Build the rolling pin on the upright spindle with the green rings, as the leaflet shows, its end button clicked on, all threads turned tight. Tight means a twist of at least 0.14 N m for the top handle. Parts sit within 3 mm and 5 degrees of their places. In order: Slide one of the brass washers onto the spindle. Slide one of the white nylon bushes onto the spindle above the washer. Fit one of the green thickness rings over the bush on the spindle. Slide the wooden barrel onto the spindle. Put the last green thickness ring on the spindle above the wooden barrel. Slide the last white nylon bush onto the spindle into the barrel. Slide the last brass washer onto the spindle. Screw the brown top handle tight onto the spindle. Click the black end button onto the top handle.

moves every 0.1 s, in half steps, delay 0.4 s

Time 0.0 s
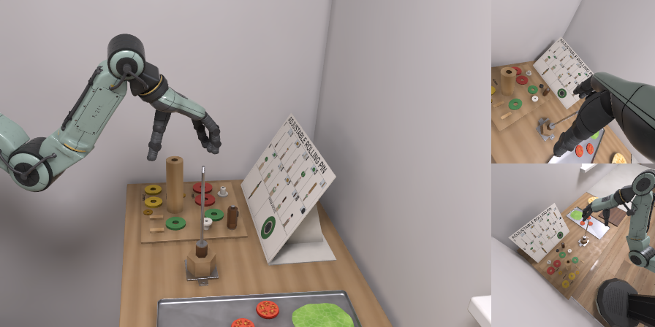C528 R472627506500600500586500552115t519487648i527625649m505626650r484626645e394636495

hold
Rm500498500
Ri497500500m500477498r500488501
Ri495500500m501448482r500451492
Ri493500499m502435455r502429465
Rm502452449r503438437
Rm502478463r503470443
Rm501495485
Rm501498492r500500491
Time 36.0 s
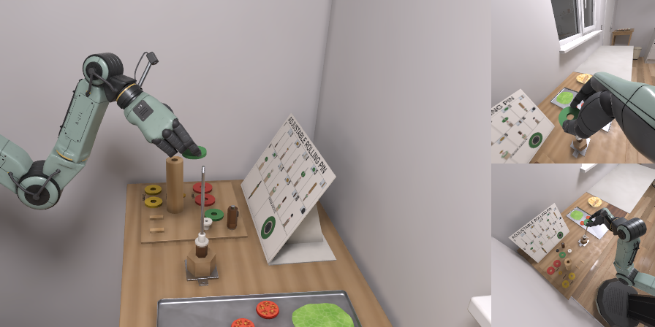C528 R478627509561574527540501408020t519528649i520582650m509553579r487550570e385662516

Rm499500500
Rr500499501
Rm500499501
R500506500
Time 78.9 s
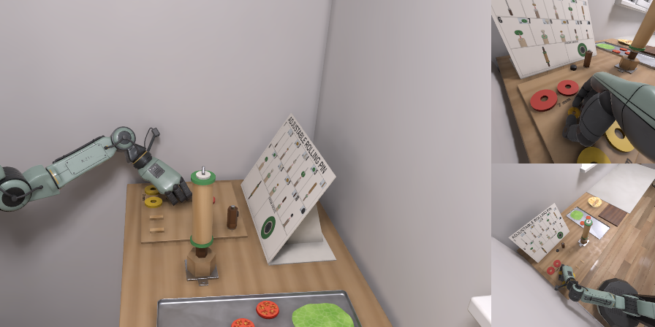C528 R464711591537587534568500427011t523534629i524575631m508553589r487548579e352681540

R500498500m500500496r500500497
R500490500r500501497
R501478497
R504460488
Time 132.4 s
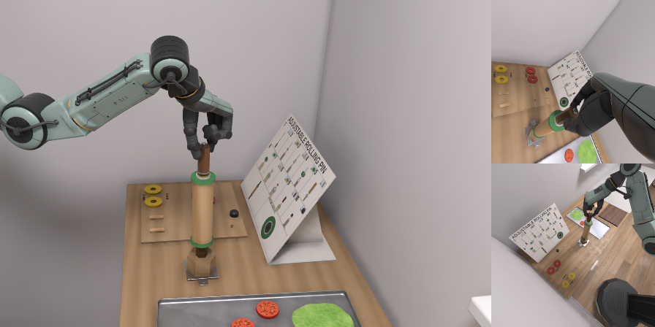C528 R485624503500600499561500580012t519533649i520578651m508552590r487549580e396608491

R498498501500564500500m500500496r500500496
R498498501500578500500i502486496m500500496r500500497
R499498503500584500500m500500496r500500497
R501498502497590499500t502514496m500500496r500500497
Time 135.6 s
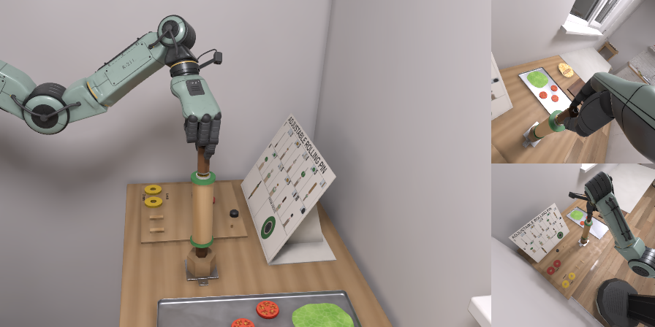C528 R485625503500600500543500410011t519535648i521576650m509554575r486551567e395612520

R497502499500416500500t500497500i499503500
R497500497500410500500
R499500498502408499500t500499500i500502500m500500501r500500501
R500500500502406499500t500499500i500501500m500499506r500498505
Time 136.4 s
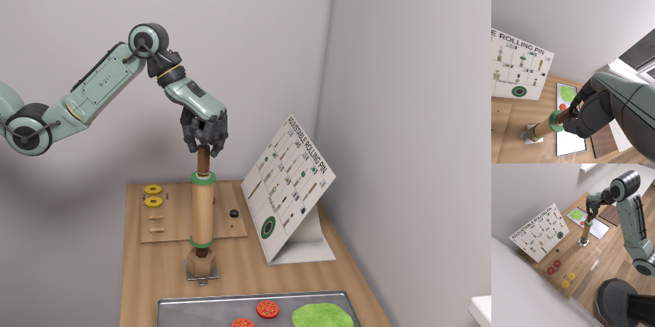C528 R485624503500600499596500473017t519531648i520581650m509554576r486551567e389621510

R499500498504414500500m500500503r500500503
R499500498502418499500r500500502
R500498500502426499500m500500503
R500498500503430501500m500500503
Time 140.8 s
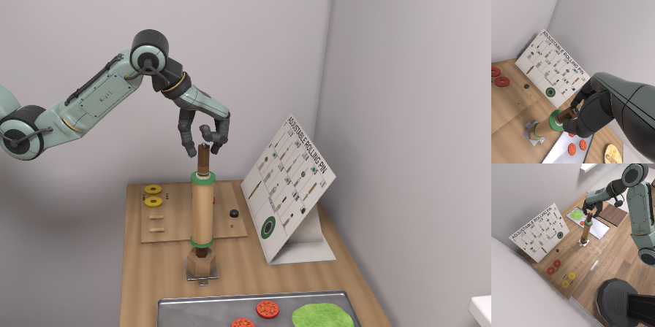C528 R485625503500600499588501548019t520530649i520583650m508552588r487549579e391618497

Rt500504500i501494500
R500500500500498500500t500504500i501494500
R500500500500496500500t500501499i500498499
R500500500501510502500t500507498i500493498m500500498r500500499
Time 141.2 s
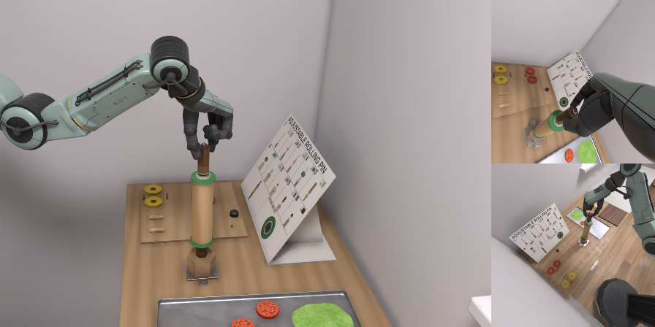C528 R485625503500600500561500579014t520533649i521579650m508552589r487549579e396608491

R500502500501542502500t501513496i502488496m500500496r500500496
R499500503500570500500t501516496i502485496
R498498501499582498500t502515496m500500496r500500496
R499500503499584498500m500500496r500500497
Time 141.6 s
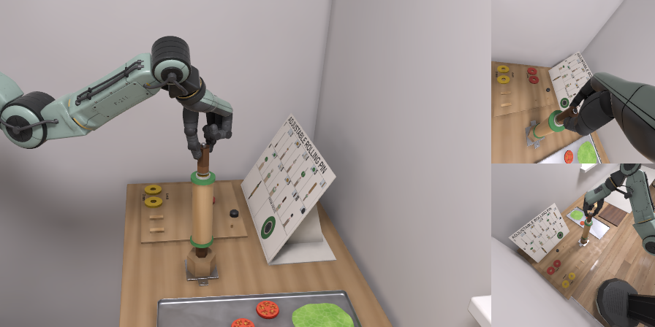C528 R485624503500600500560500580011t520534649i521577650m508553589r487549579e397607491

R501500502498586501500m500500496r500500497
R501500502498588501500m500500496r500500497
R500500500498590501500m500500496r500501497
R498498501498590501500
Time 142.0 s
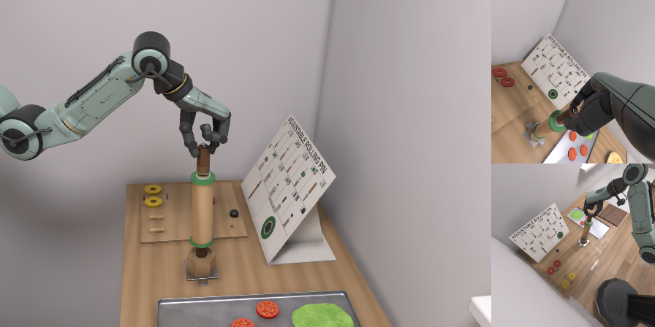C528 R485625503500600501592500539009t519536648i521576650m508553585r487549575e391616496

R501498502498592501500m500500497r500501497
R501500502496590501500m500501497r500501497
R501498502496588501500
R501498502496586501500
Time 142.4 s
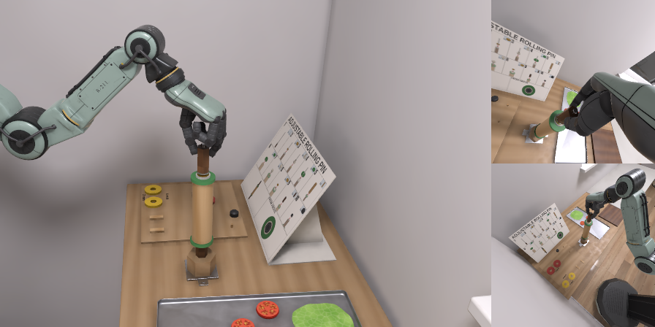C528 R485625503500600501596501474010t519536648i521576650m508553580r487549571e388622506

R500498500498558501500t503515496r500501499
R498498501498522501500
R498498501
hold
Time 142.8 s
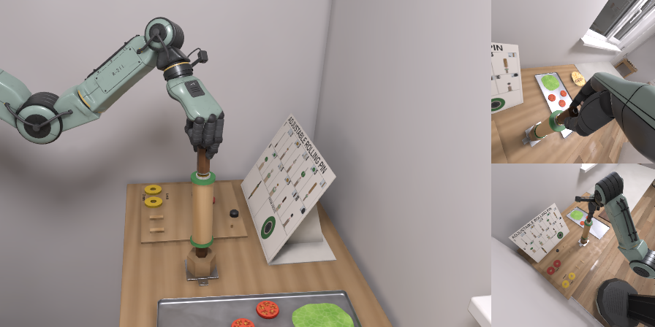C528 R485625503500600501559501419010t519536648i521575650m508554576r487550568e392617516

hold
hold
hold
hold
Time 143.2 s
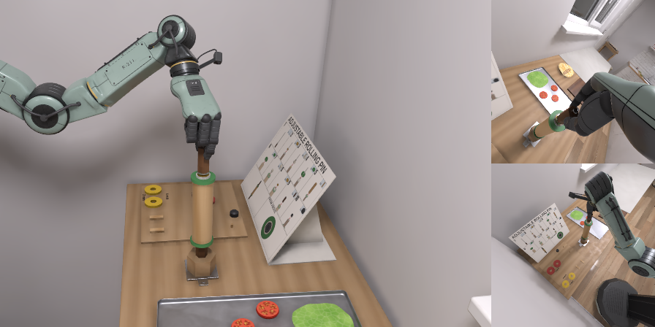C528 R485625503500600500543500410010t520536648i521576650m508554576r487551567e395612520

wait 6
R500498500500502500500t502512497i502488496
R500500500500504500500t501504499i501495499
R500500500500504500500t500499500i500501500
R500500500500496500500
R500500500500466500500
R500500500500432500500t500499500i499501500
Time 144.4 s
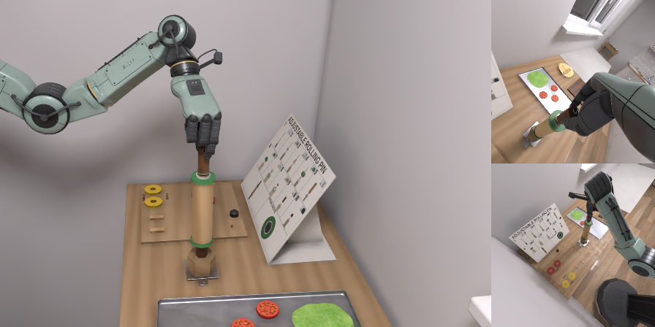C528 R485625503500600500543500410010t520536648i521576650m508554576r487551567e395612520

R497502499500416500500t500497500i499502500
R497500499502412499500t500495500i499504500
R499500498502410499500i499504500
R500500500502410499500t500499500
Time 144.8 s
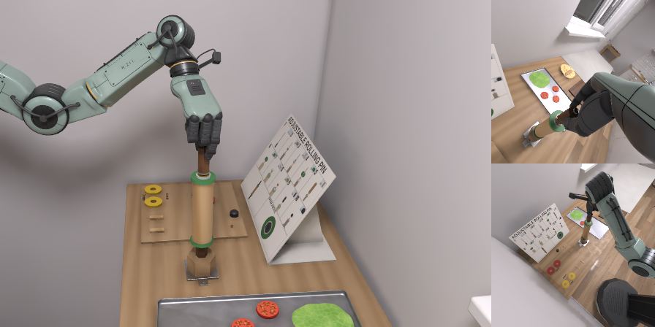C528 R485625503500600500552500414013t519534648i521577650m508554576r487551567e394613519

R500502500502410499500m500499505r500498504
R499500498502410499500m500498508r500497507
R499498498503410501500m500498509r500497508
R499500498503412501500m500500505r500499507
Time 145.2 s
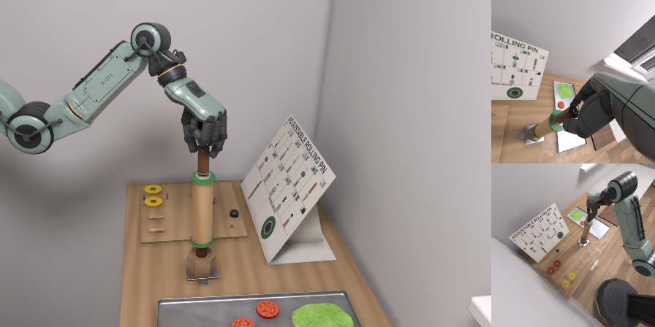C528 R485625503500600499593500464019t519530648i520581650m508554576r487551567e388621510

R501500497504414500500i500499499m499502504r500500505
R499500498504418500500i500497499m499501505r500500504
R499498498502442499500t500504500i501494500
R498498501502474499500i500496500
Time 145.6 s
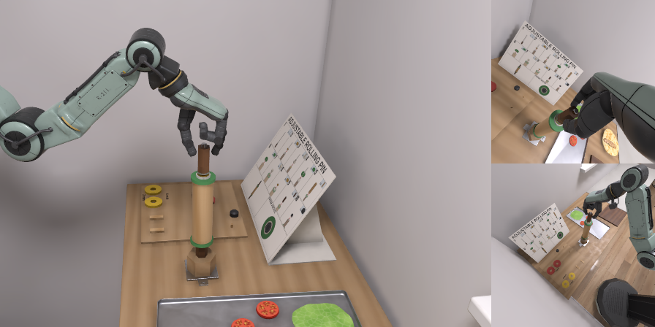C528 R485625504500600499595501531018t519530648i520583651m508552583r487548574e390619499

R498500501503492501500t500504500i500496500
R498500501501496502500t500504500i501494500
Rt500504500i501495500
R500500500500498500500t500503499i500497499m500500499
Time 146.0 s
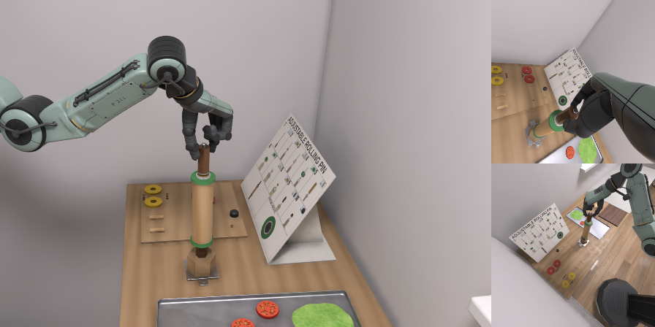C528 R485625503501600499563500578017t519531648i520581650m508552589r487548579e396609492

R500500500500522500500t501509498i501492497m500500497r500501497
R500500500500556500500t501514496i502487495m500499496r500500496
R498500501500576500500t502514496i502486496m500500496
R498500501500582500500t502515496i502486496m500500496r500500497
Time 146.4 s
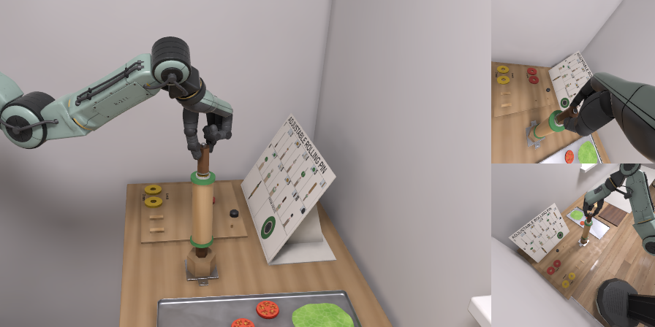C528 R485625503500600500559500580011t519534649i521577651m508552590r487548580e397607491

R501500502500586500500m500500496r500500497
R501500502498588501500m500500496r500500497
R501498502498588501500m500500496r500501497
R501500502497590499500m500500496r500501497
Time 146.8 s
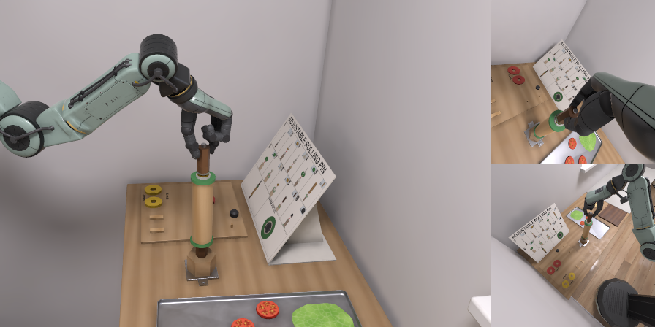C528 R485625503500600500583500555010t519535648i521576650m508552586r487548576e392615494

R501500502496590500500
R499498503496590501500m500500497r500501497
R501498502498590501500
R501500502498588501500m500501497r500501498
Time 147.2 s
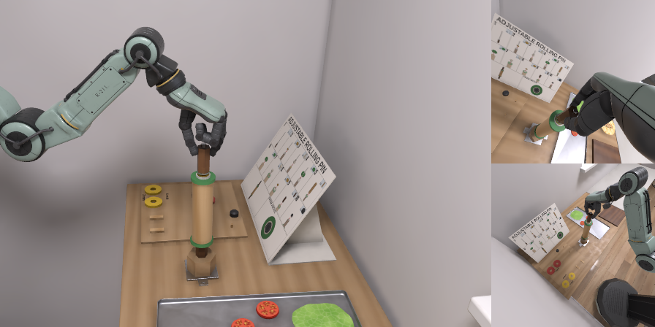C528 R485625503500600502600500492010t519535648i521576650m508553581r487548572e388622504

R501498502496576501500r500502498
R501498502496542501500
R500498500498514501500
hold
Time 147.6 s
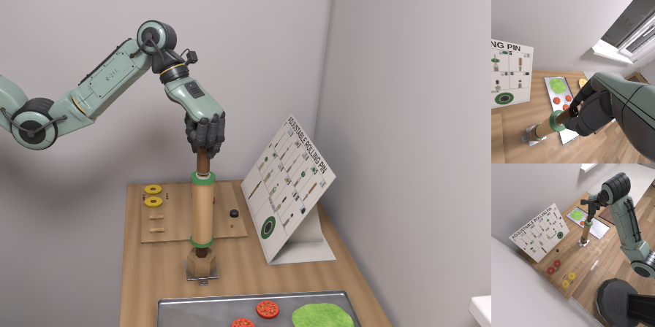C528 R485625503501600501572500431010t519535648i521576650m508553578r487550569e391618515

hold
hold
hold
hold
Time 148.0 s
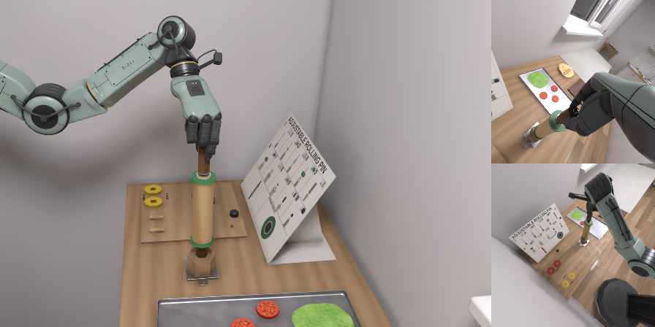C528 R485625503501600500543500410010t519535648i521576650m508554576r487552567e395612520

hold
hold
hold
Rt503515496
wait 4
Rt502510498i501491498
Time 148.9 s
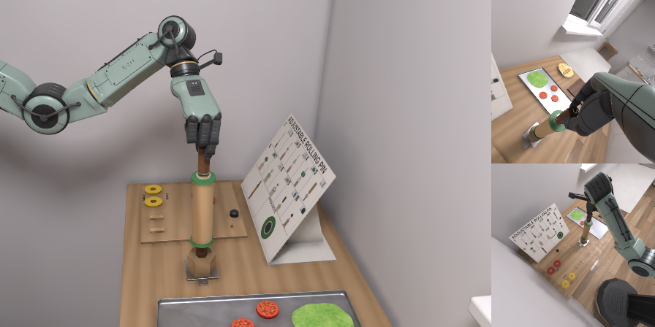C528 R485625503500600500543500410010t519535648i521576650m508554576r487552567e395612520

R500500500500502500500t500502500i500498500
R500500500501504502500t500499500i500501500
R498500501501498502500
R500500500500466500500t500499500
R500500500500432500500i500501500
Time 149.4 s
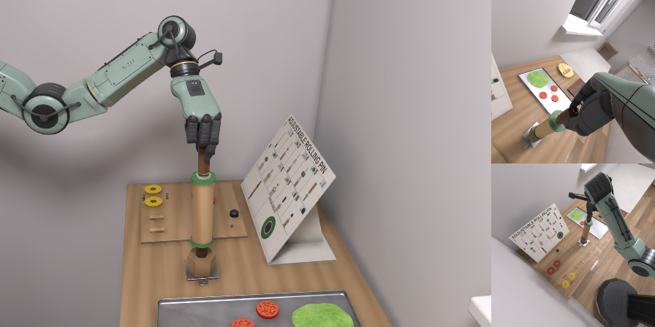C528 R485625503501600500543500410010t520535648i521576650m508554576r487552567e395612520

R497500499500416500500t500496500i499503500
R497500499502412499500t500497500i499504500
R499500498502410499500i500502500
R501500497502408499500
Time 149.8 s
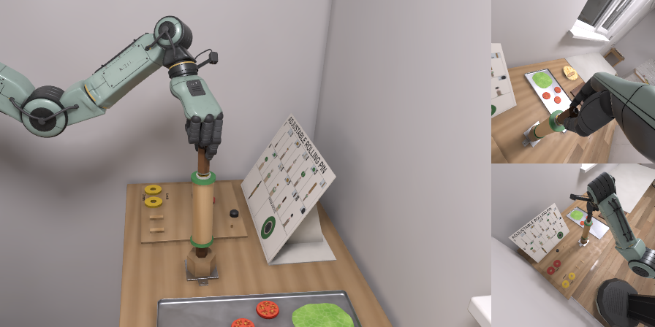C528 R485625504500600500557500418013t519534649i521578650m508554576r487552567e394613519

R499500498502410499500t500502500i500498500m500499512r500497511
R499500498502438499500t500505500i500495500m500499514r500496513
R500500500504474499500t500506500i500495500
R500500500502492499500t500505500i500494500
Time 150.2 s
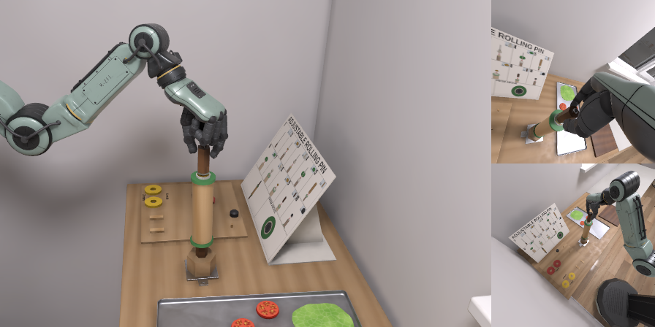C528 R485625503499600499596500472018t519531649i520581650m508554576r487552567e389621510

R499500503502496499500t501500500i500498500
Rt501508498i502490497m500500499r500501499
R499500498500498500500t502519494i503481493m500500496r500500497
R499500498500496500500t503528490i505473489r500500496
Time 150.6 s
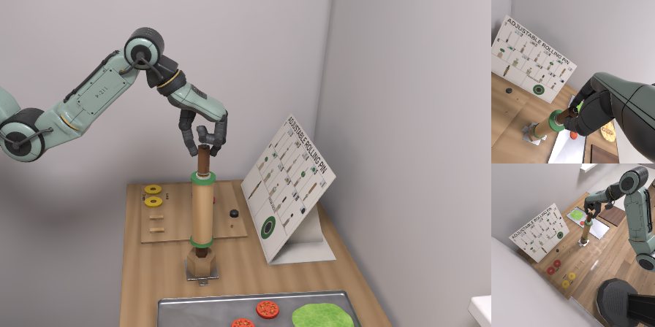C528 R485625503500600500600500509011t519535649i520578650m508552589r487548580e388621502

R500500500500496500500m500500496
R501498502500496500500m500500496r500500496
Rm500500496
R500498500500514500500m500500496r500500497
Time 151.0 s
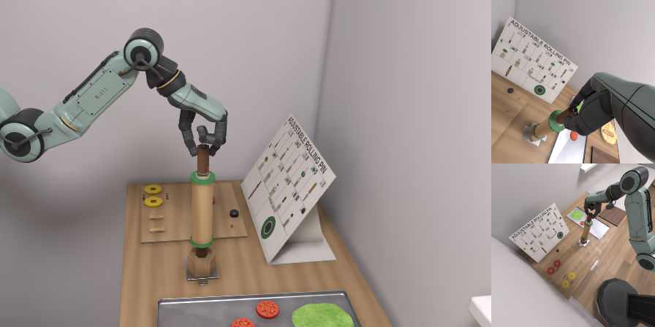C528 R485625503500600500599500511009t520536648i521575650m508553587r487548578e388621501

R497498499500534500500m500500496r500501497
R498498501500552500500
R499498503500566500500i503474490m500500497r500501497
R499498503498564501500m500501497r500501497
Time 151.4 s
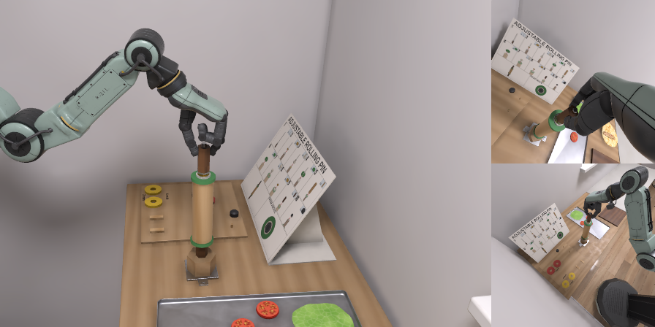C528 R485625503500600500599500512008t520536648i522575650m508553582r487548574e388621501

R501498502498556501500
R500498500498548501500
R500498500498540501500t505527491r500502499
R501498502498534501500
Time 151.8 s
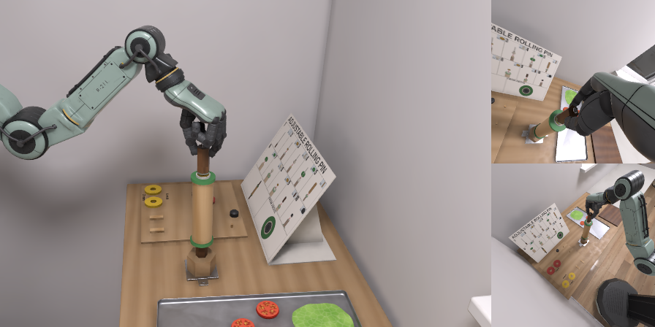C528 R485625503500600501596500471008t518536648i521575650m508553578r487549570e388622507

R498498501500530500500
R498498501500526500500
R500498500498524501500t509527491m500500499r500500499
R500498500498522501500
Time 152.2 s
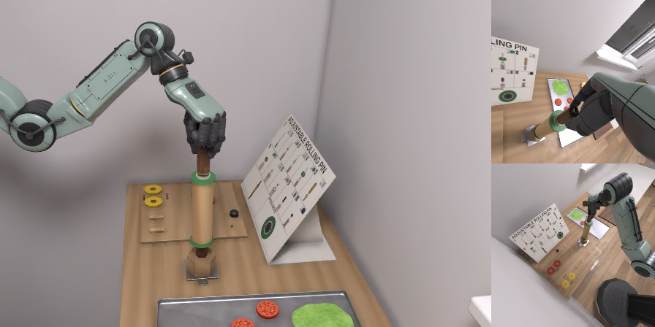C528 R485625503500600500581500441009t516536648i521575650m508554576r487551568e389620513

R498498501500520500500
R498498501500518500500
R498498501500516500500t511527491
R498498501498514501500
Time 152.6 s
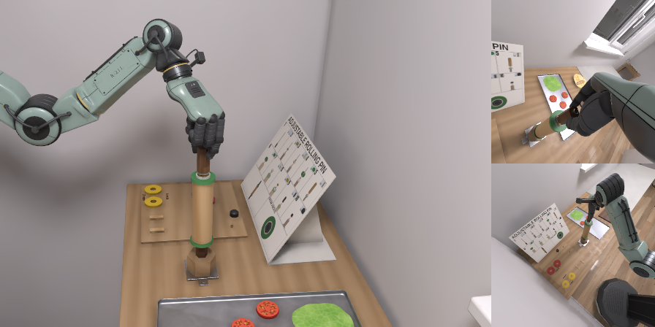C528 R485625503500600500568500426009t515536648i521575650m508554576r487552567e391618516

R498498501498510501500
R498498501500506500500
Rt512527491i504475491
hold
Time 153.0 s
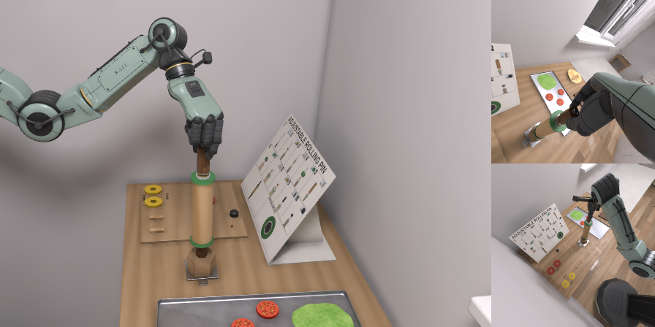C528 R485625503501600500558500419009t515536648i521575650m508554576r487552567e392616518

hold
Rt513528491
hold
hold
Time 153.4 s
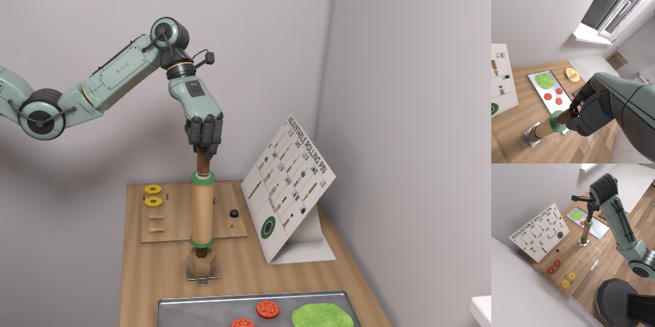C528 R485625503501600500556500417009t515536648i521575650m508554576r487552567e393615518

hold
hold
hold
Rt513528490i504475491
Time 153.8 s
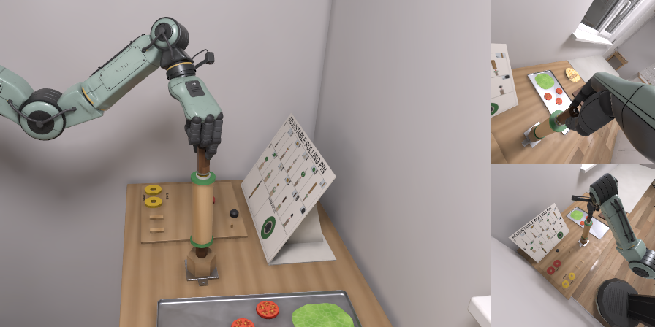C528 R485625503501600500556500417009t516536648i521575650m508554575r487552567e393615518

hold
hold
hold
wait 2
R497498499t514528490
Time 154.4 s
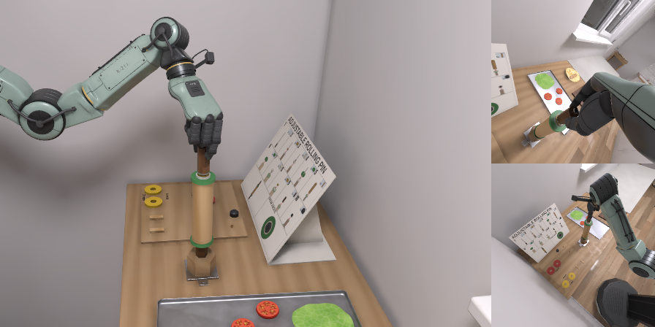C528 R485625503501600500556500417009t516536648i521575650m508554575r487552567e393615518

hold
hold
hold
hold
hold
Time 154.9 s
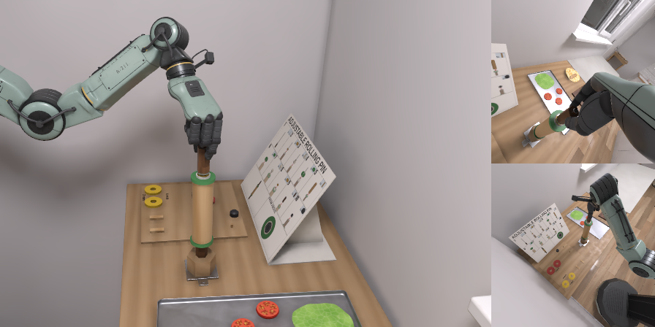C528 R485625503501600500556500417009t518536648i521575650m508554575r487552567e393615518

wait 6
R498498501501500502500t508516496i502486496
R498498501500496500500t501501500i500499500
R498500501500492500500t500499500i500501500
R498500501500492500500
Rt500499500
Ri500500499
Rt500496500i499503500
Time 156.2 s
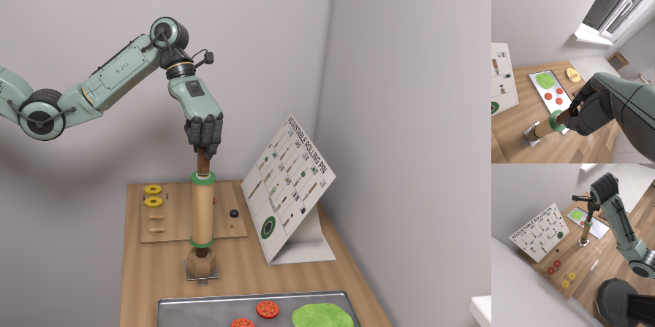C528 R485625503500600500557500418010t518536649i521576650m508554575r487552567e392615518

Rt501493500i499507500m500499506r500498505
Rt502494500i499508500m500499505r500497508
Rt501497500i499504500m500499510r500498509
Rt501500500m500500506r500499507
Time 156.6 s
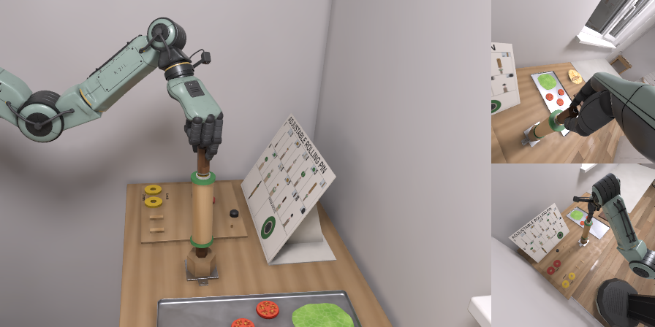C528 R485625503500600500560500420013t518534649i521578650m508554575r487552567e392616517

R500498500i500499500m500501505r500500505
R500492500505498496500m500500503
R497482499509496490500m500500503r500500502
R496472495513494484500i500499500
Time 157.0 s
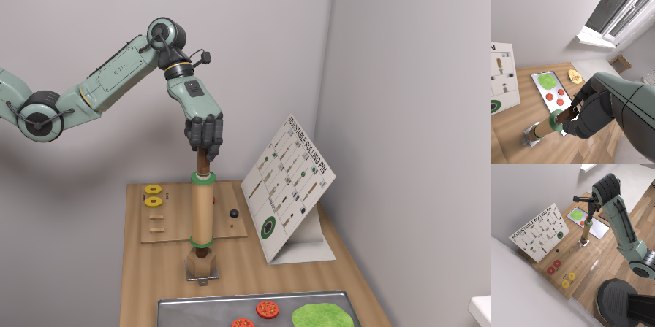C528 R485625503500600500560500420022t519528649i520585650m508552583r487549575e392616517

R496464495519492478500m500500502
R496464495520490475500
R494466496519490478500
R496472495515494483500
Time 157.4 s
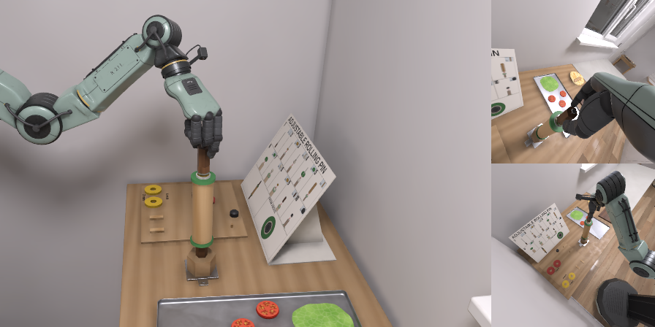C528 R485622504505600505562500422021t519529649i520585650m508552588r487549579e391617516

R497480499511496489500
R500490500506498493500
hold
hold
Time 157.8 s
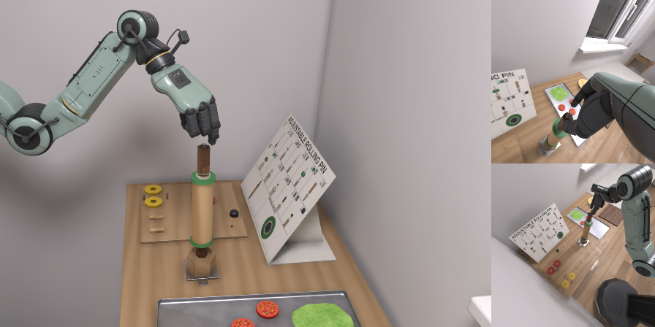C528 R485614503522596519567500426021t519529649i520584650m508552589r487549580e388621511

hold
hold
R500502500
hold
R500502500
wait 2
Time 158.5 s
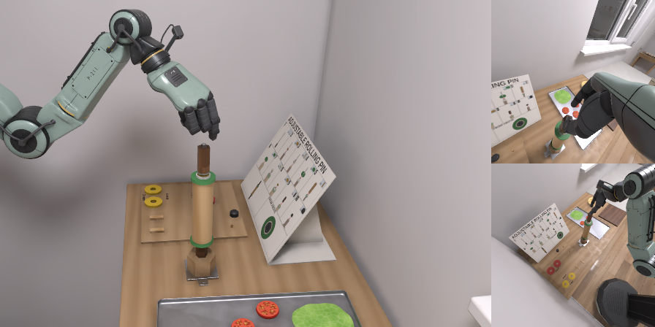C528 R485613503525594523568500427021t519529649i520584650m508552589r487549580e387623509

hold
Rt500499500i500502500
Rt500490502i499512502
Rt500476502i499524502
Rt500466500i499535499
Rt501472498i501525497
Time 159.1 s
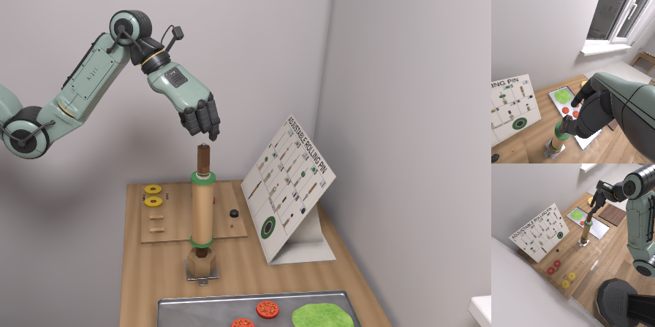C528 R485613503525594523568500427021t519529649i520584650m508552589r487549580e387623509

Rt500480496i501517496
hold
hold
hold
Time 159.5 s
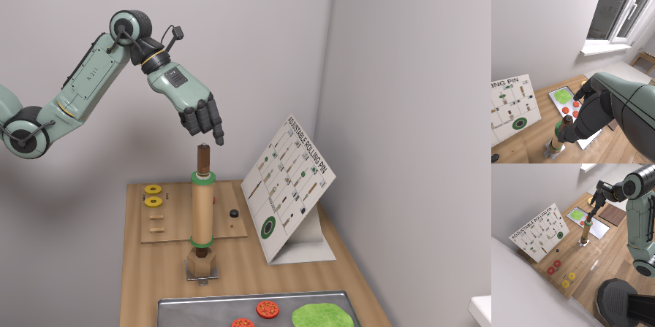C528 R485613503525594523568500427063t519501651i519614651m508552589r487549580e387623509

hold
hold
hold
hold
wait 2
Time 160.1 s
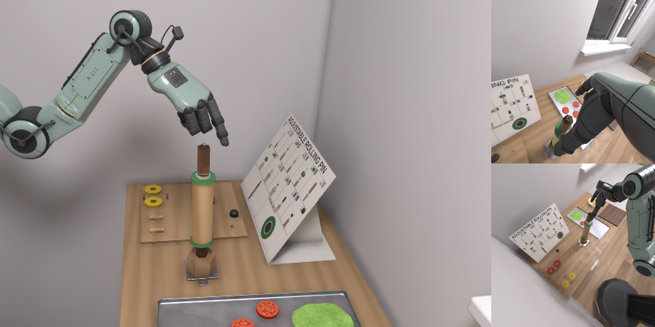C528 R485613503525594523568500427082t519487647i519625648m508552589r487549580e387623509

hold
R505498518t500508502i500491502
R510498537502500499500t500511502i500488502
R516508563501502497500t500514501i500486501
R520522580503504497500t500512500i500488500
R523538588503504497500t500510500i500489500
R523550586504504494500t500509500i500489495
R520564578506504493500t500509496i500489489
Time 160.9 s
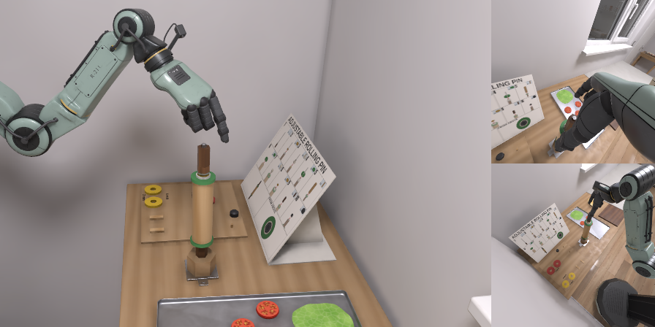C528 R486613508526594524568500427069t519495649i520615650m508552589r487549580e388622511

R519576570506506493500t501511488i502490484
R517586560505506492500t502510484i502491485
R512592553505506492500t501507486i502491491
R513594549505506492500t502506490i501497496
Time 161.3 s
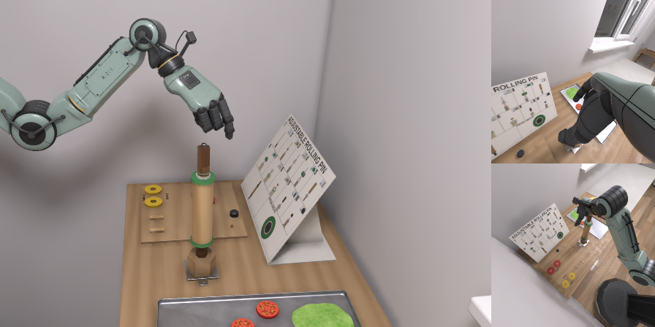C528 R491622527529592526566500425048t519508649i520599647m508552589r487549580e386623521

R512596547505506492500t501506495i500497500
R512596547504506494500i501497500
R513592549504506494500i500496500
R512584547506506493500
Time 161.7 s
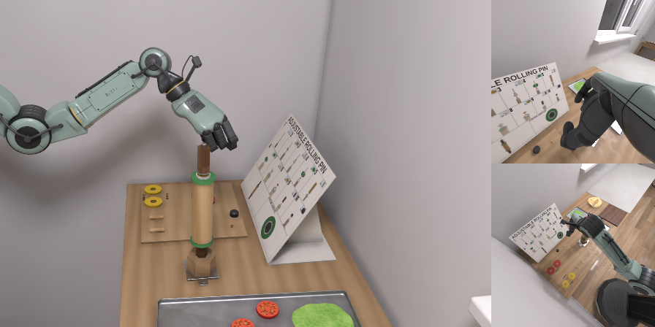C528 R495641541535590528562500422030t521521632i522587631m508552589r487549580e379629526

R510578543504506494500t500503500i500499500
R510568541502504495500t500501500i500499500
R510558537502502495500t500503499i500496499m500500498r500500498
R509544529503502497500t500502500i500501500m500500501r500499500
